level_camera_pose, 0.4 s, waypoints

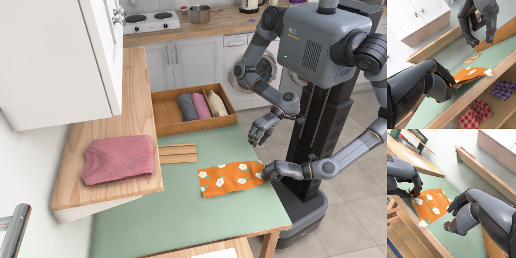R 236 798 850, -33 92 -19, -80 -38 -45, 25, tips 17 26 124, 25 68 125, 6 68 125, -13 40 66. L 255 854 708, -63 77 9, 77 64 -7, 0, tips 17 -41 122, 24 -57 124, 6 -56 123, -14 -43 56. Base. Camera 1699, -3 64 77, 100 5 0
R559700462467592481420462455025t500500500i500500500m500500500r500500500 L564714427437577509577564493000t500500500i500500500m500500500r500500500 B500500500

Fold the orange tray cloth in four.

R551699463475596485419471449026r500499500 Lt501490496i500506498m500504498
